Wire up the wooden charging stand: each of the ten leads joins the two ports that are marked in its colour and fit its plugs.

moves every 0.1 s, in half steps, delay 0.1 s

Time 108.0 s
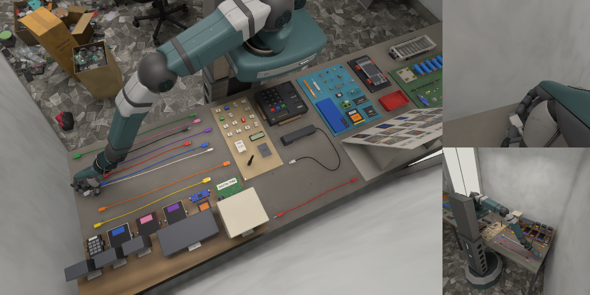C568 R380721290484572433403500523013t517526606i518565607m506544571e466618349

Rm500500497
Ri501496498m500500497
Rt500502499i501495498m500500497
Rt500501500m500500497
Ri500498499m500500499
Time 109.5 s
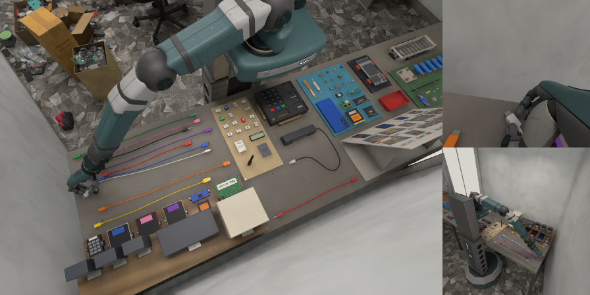C568 R380721291502593463400500494008t518529607i518561607m506544568e465616349

R500502497522474503500t500503499i500498500
R502502499522474503500m500500499
R502504499521474504500i500497500
R500504497520472507500t499503498i500497500m500501498
R500502497519474506500t499503498m500501498
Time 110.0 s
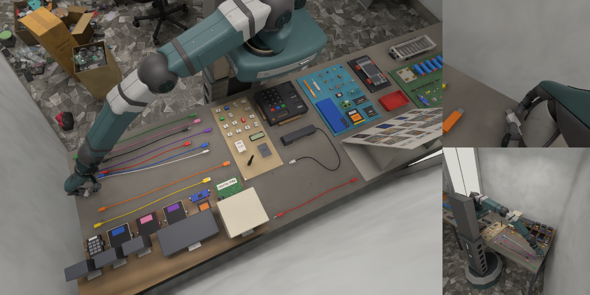C568 R380721292505599484405500470006t519530607i519559606m506544567e466619348

R502504499516476505500t499503498
R502504499512482506500t500503499i500498500
Rm500500499
hold
Rt500502500i500499501
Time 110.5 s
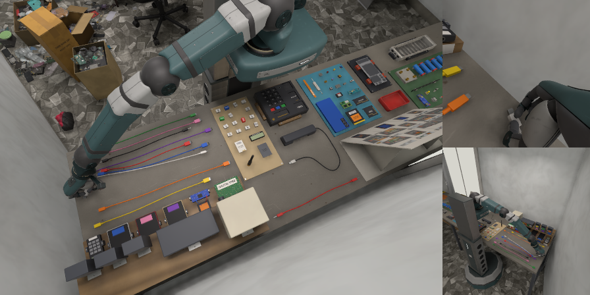C568 R380721292502600495411500455001t518534605i519555605m506545565e467621348

hold
Ri500499501
Rt500503499i500499501
Ri500499501
hold
Rt499499500i499504502m500500502
Rt499494501i498511502m500497504
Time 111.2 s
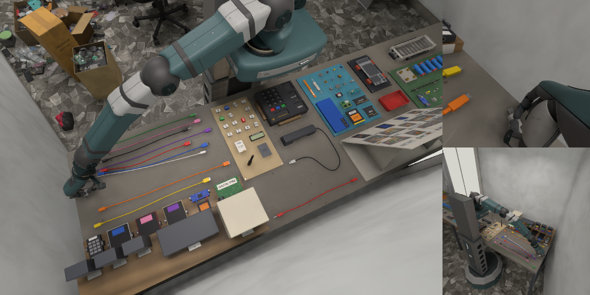C568 R380721292502600495411500455000t519535606i519553605m506544564e467621348

Rt499492501i498515503m500499505
Rt499491501i498516503m500500504
Rt499494500i498513502m500500503
Ri498510502m500500505
Ri499508502m500500505
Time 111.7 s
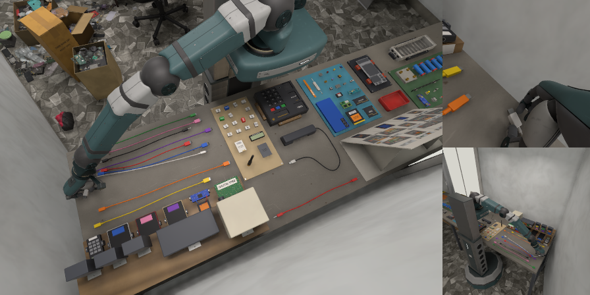C568 R380721292502600495411500455016t517525607i517569606m506543570e467621348

Ri499503501
R500498500494508499500i500497500
R501498502489514498500
R500498503484520499500i500496500
R500500503480524497500i500498500
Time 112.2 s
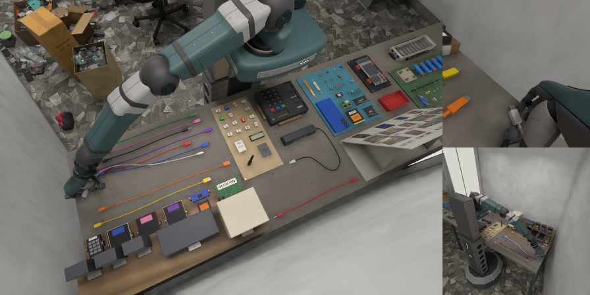C568 R381722292503599489408498462018t517524606i517571608m506543574e466618348

R501500502478526497500
R501500502476526498500
R501500502476526498500
R501498502475526496500
R501498502475526496500
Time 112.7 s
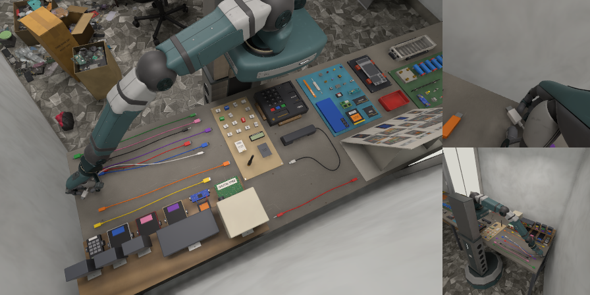C568 R381721292500595468401495486017t517525606i517570608m506543574e465615349

R502500503475524496500
R502502503475524496500
R500500503475522496500
R500500503478520497500
R501500502482516496500
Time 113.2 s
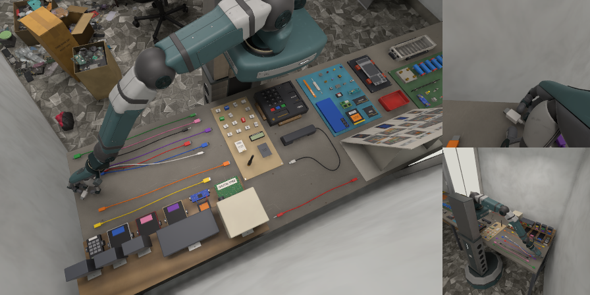C568 R380721291493584447400498509017t517525606i517570608m506543574e465614349

R500500500489508498500
R500500500
R500500500500500500500
hold
R500500500503498500500t501504500i501495500
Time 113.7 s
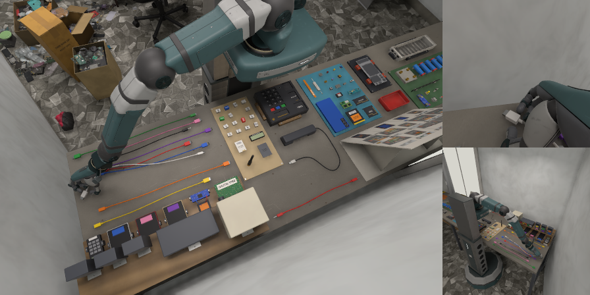C568 R380721291491581442401500515017t517525606i517570608m506543574e465614349

R492504496507494500500
R484506492513490498500i501495500
R488504494t500502500i500495500
Rt500502500i500495500
Rt500502500i500495500
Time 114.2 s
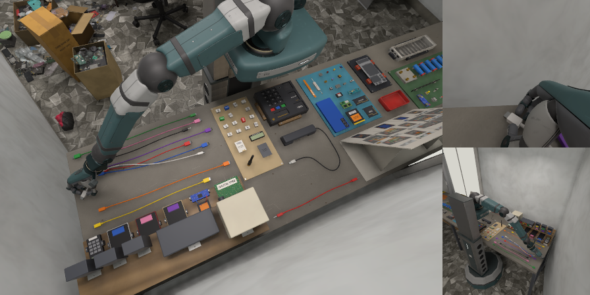C568 R378722290495585447401500510009t517529606i518562608m506543574e466618349

Rt500503500i501494500
Rt500503500i501494500
Rt500500499i500499499
R500500500t500502498i500498497m500500498
Rt501504497i501496496m500500497
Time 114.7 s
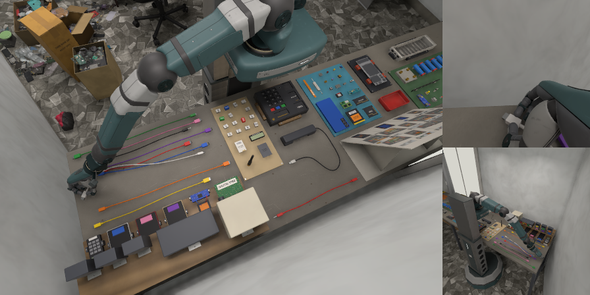C568 R378722290495585447401500510006t517530606i518559608m506543574e465618349

Rt501505498
Rt501505499i501494498m500500497
Rm500500497
Rt500506497i501491496m500500497
Rt501514492i503485491m500500497
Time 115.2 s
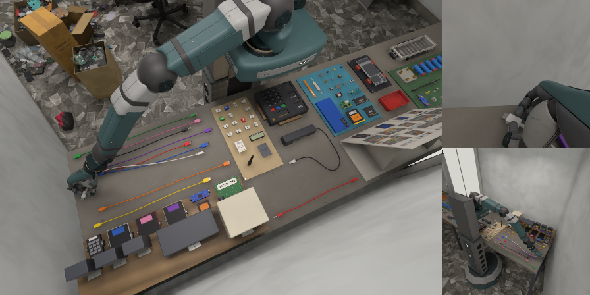C568 R378722290495585447401500510004t518532607i518559608m506543569e466618349

R502496499t502521487i505479485m500500497
R506474498500498500500m500500497
R518454497501496502500t502523486i505478485m500500497
R543450490501494502500t502523485m500500497
R569458486501492502500m500501498
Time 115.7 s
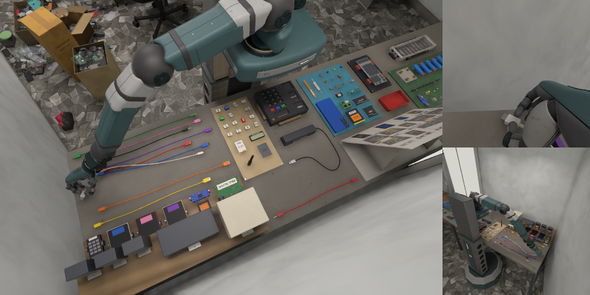C568 R383714289495585447400499508004t518532608i518558608m506544565e465606347

R584464479501490502500
R590470477501488502500
R593474478501486502500t502524484m500501499
R593474478501486502500
R594472475500486500500
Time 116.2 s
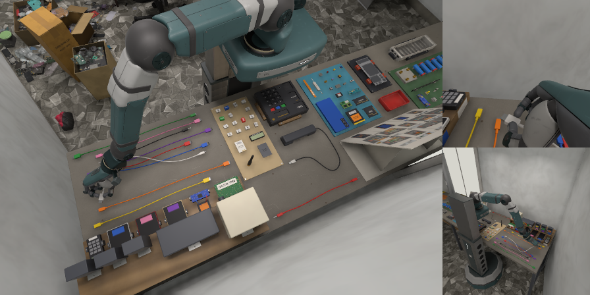C568 R407706285499585447400497497004t518532608i518558608m506545563e470586341

R594472475500486500500
R594474475501486502500
R592474476501484502500
R593474478501484502500
R595474476501484502500
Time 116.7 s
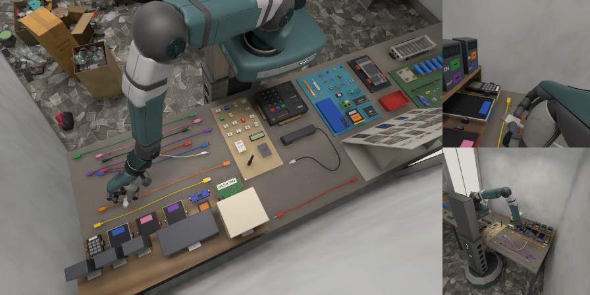C568 R431698279505585448402495483005t518532608i518558608m506545563e479574335

R594472475498484501500
R591474474498484501500
R584480469501482502500
R577486462501482502500
R558498457500486500500
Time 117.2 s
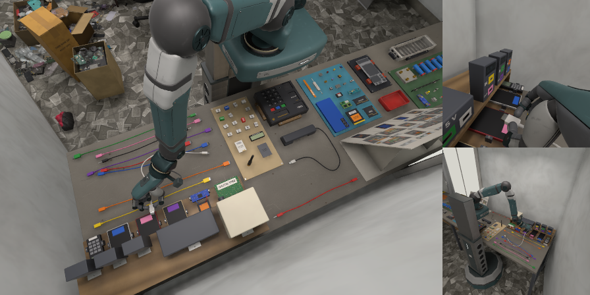C568 R454692272511586449406493468005t518532608i518558608m506545563e490566330

R536506455499490498500t502524482
R518506471
R507502490500498500500
hold
hold
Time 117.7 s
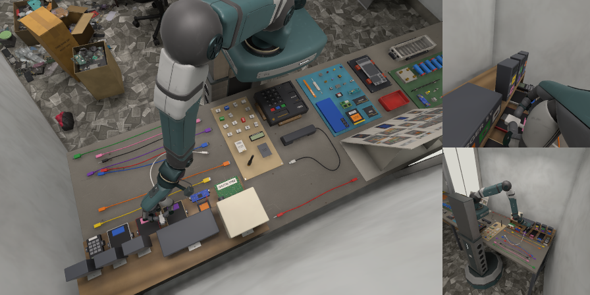C568 R459693266514585450407493463004t518533608i518558609m506545563e493567327

R502498493504496502500
R503496488510492503500
R503494490510492503500
R503494490507494502500
R503496490504496502500
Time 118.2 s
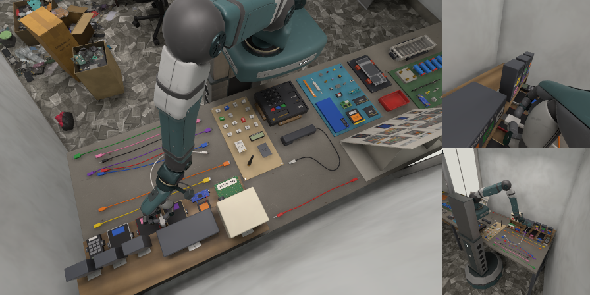C568 R460692264515588456410494458004t518533608i518558609m506545563e494566327

R502500493
R502500496500500500500
R502500496
R502502493
R502504493500500500500
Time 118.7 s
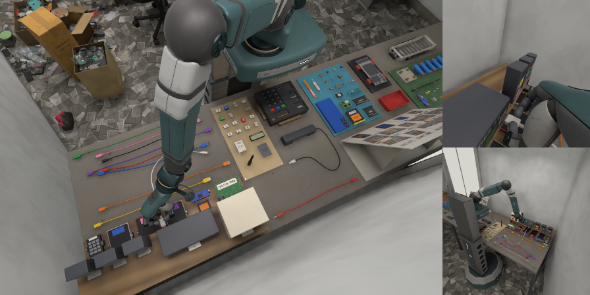C568 R461692263515589456410494457004t518533608i518559609m506545563e494566326

R502504493
R501504492
R501504492500500500500
hold
hold
R502502493
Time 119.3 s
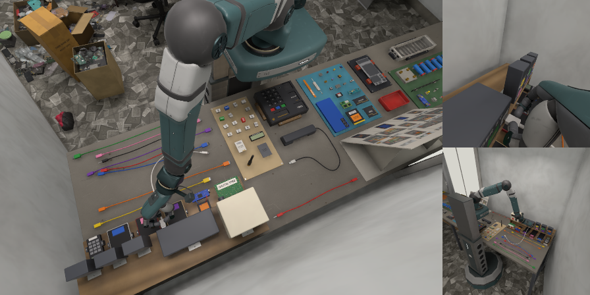C568 R461693262516588456410495457004t518533608i518559609m506545563e494567326

R503504490
R503504490
R502502493500500500500
R502502496
hold
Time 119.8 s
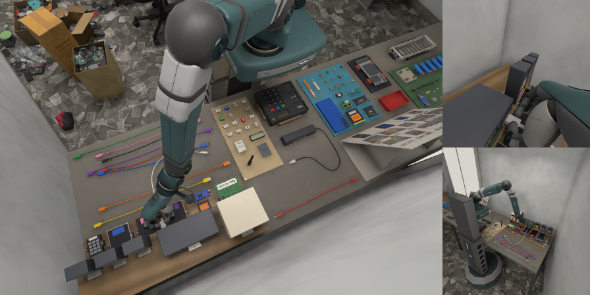C568 R461693261516588456410495457004t518533608i518559609m506545563e495567326

hold
R504502495
R505502494
R507502492
R506502491500498500500
R505504494
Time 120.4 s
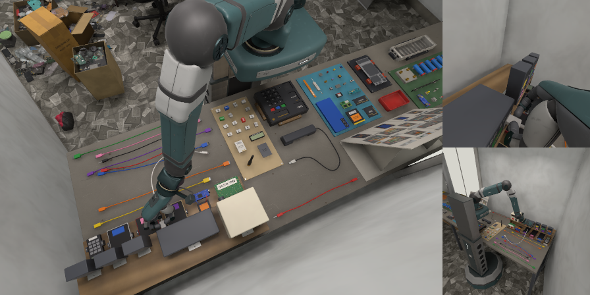C568 R461692261516588456410495456004t517534607i518560609m506545563e495567325

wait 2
R505504496t501512493i502487494
R504502499t500499500i500499500
R506502501t500498500i500502500
R504502502502500499500t500495500i499504500
R502500503i499506499m500499503
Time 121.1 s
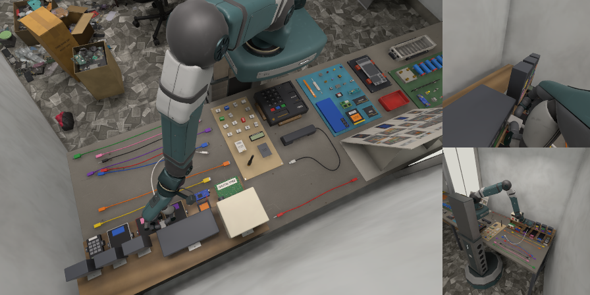C568 R462692260516588456410495456007t517532607i518562609m506545563e495567325

R499496506i500504499m500499507
R494494512501500502500t501499499i500502498m500498507
R492498519i500500499m500499507
R490506520501502502500i500499500m500500505
R492512516i500499500
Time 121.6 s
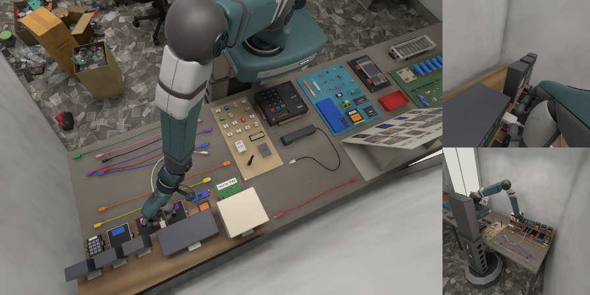C568 R461692264515589457410495457010t518529606i517565608m506543572e494566327

R496510508
Rm500500501
hold
hold
Rt500505500i501495500
hold
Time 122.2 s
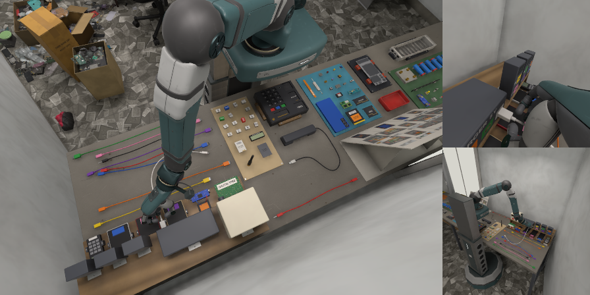C568 R460694265515589457410494457009t518530606i518564608m506543574e493567327

R498502501i501495500
Ri500495500
R500500500t500501500i500495500
Rt500497500i500495500
Rt500496500i501495500
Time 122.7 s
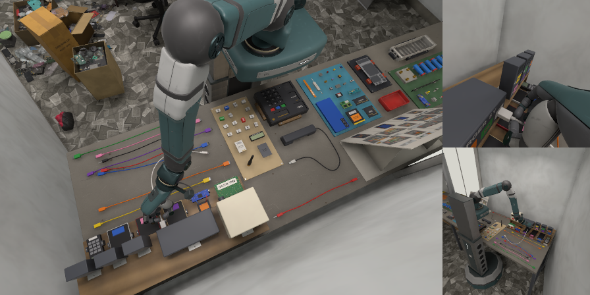C568 R460694265515589457410494457001t518534606i518556608m506543574e493567327

Rt500499500i500499500
Rt500504499i501497498m500500499
Rm500500498
R502502499t500504499i500496498
R504502495t500503499i500495498m500500498
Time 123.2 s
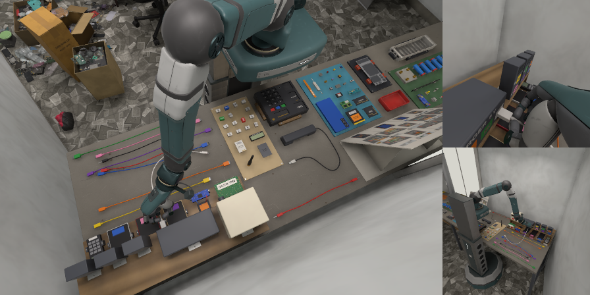C568 R460694265515589457410494457000t518536605i519555608m506543572e493567327

R505500494t500503499i501495498m500500498
R505500494t500503499i501494498
R506502491t500504499i501494497
R506502488498498501500i501493497m500500499
R508502487t501504498
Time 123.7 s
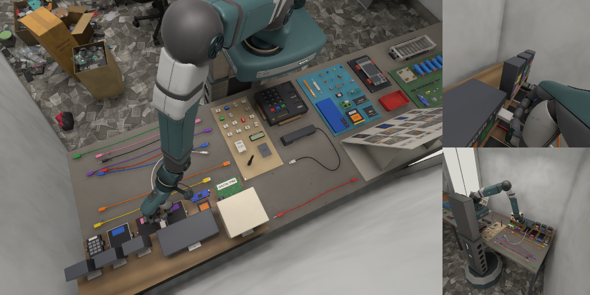C568 R460694265515589456410495457000t518538605i519555607m507543570e493567326

Ri502492496m500500499
Rt501505497m500500499
Ri502491495
R509500488t500504498i501492497
R507498492t500501499i500497499
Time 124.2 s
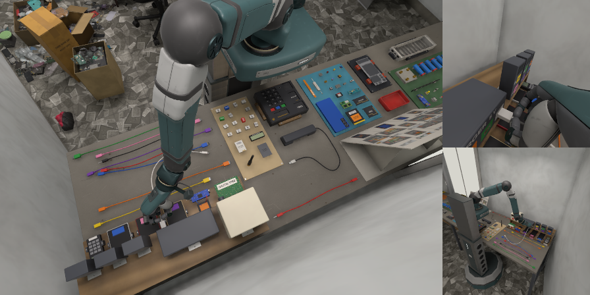C568 R460694265515588456409495458000t519539605i520555607m507544569e493568326

R506496498502498503500t500499500i500501500m500500501
R504498499t500496501i500503500
Rt500493501i500504499
R499498496t500492502i499507499m500500502
R498494497t499494502i498507500m500500503
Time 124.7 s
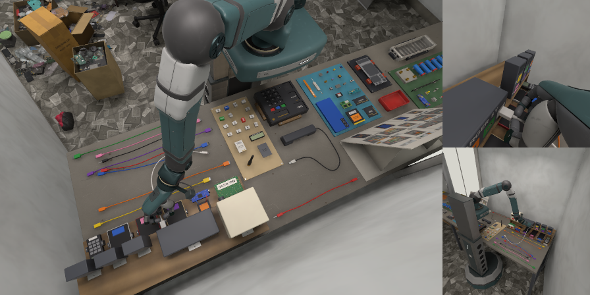C568 R461694265515589457410494457003t518533605i519560607m507543570e494567326

R492476509500502500500t499496501i498508501m500500503
R482458526500506500500m500500503
R467454547500510500500i500500501
R457464562500514500500i500498500
R447482570500518497500
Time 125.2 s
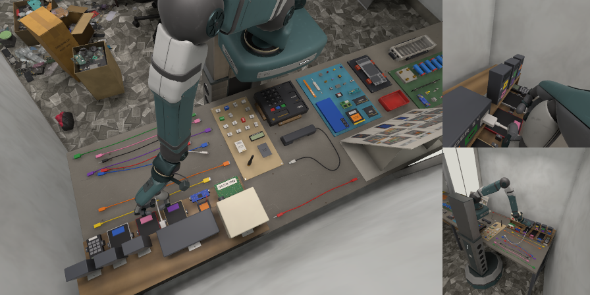C568 R454685274512589456407494464010t517529606i517566608m507543574e492558333

R441498572500520497500i500498500
R438510571500520497500
R436518571499522498500
R433524570499522498500
R433524570500520500500
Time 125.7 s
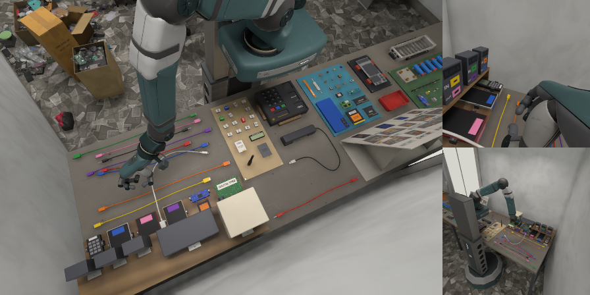C568 R437688293505588453401497483010t517529606i517565608m507543574e482560342

R433522570502520499500
R433522570500520497500
R433522570499522498500
R432522573499520498500
R434522572500520500500
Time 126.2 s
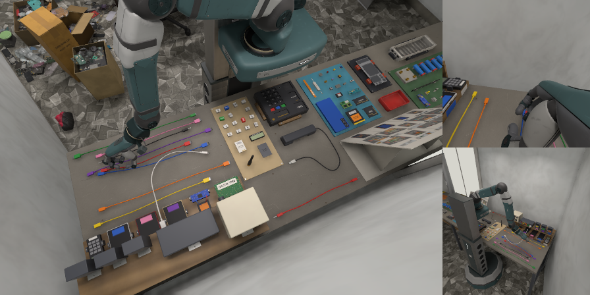C568 R419694311497588453400498502010t517529606i517565608m507543574e471565351

R436522571500520500500
R436520568499518498500
R441520564499518498500
R449518558500514500500
R459516548500512500500
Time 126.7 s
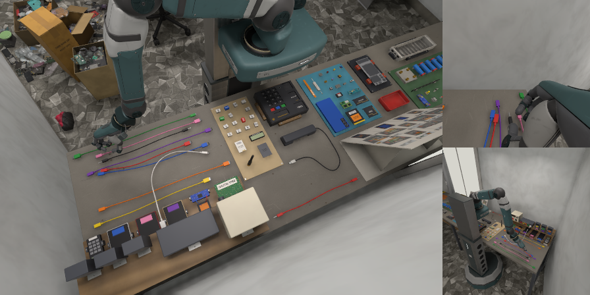C568 R403700328491588453402500519010t517529606i517565608m507543574e464572361

R474508529
hold
hold
R501500502500500500500
hold
hold
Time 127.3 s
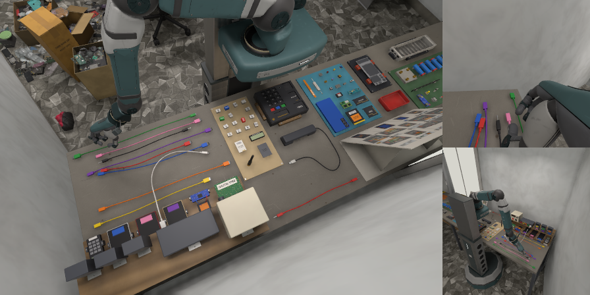C568 R400701332489588453402500522010t517529606i517565608m507543574e462573363

R494512482494502502500t499492500i499508499
R486528461488504504500
R482540446482506506500
R480544440478506507500i500502500
R480544437478506507500
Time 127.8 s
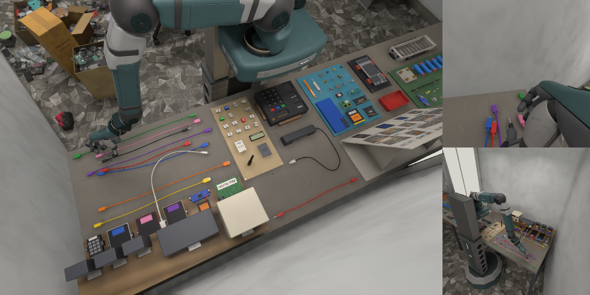C568 R396708321484581443403499526021t516522606i517572607m507543574e461585358

R481542442479506506500
R485542456482504503500
R490542470487504502500
R496536485
R499526496
